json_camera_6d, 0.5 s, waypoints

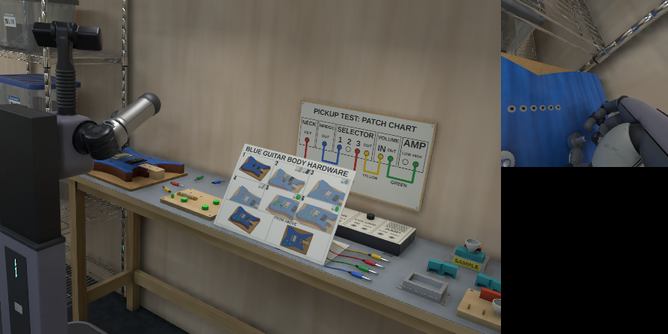R -594 -69 2162, -8 96 28, -2 -28 96, 16, tips 13 20 90, 14 60 92, 5 37 63, -9 34 56. Base. Camera 655, 8 -96 -28
{"arm": {"position": [-0.594, -0.069, 2.162], "rotation": [-0.996, -0.074, -0.045, -0.023, -0.280, 0.960], "gripper": 0.016, "thumb": [0.013, 0.020, 0.090], "index": [0.014, 0.060, 0.092], "middle": [0.005, 0.037, 0.063], "ring": [-0.009, 0.034, 0.056]}, "base": [0.000, 0.000, 0.000]}

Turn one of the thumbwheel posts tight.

{"arm": {"position": [-0.595, -0.063, 2.164], "rotation": [-0.996, -0.073, -0.044, -0.022, -0.280, 0.960], "gripper": 0.017, "thumb": [0.014, 0.019, 0.091], "index": [0.014, 0.060, 0.092], "middle": [0.005, 0.037, 0.063], "ring": [-0.008, 0.034, 0.055]}, "base": [0.000, 0.000, 0.000]}
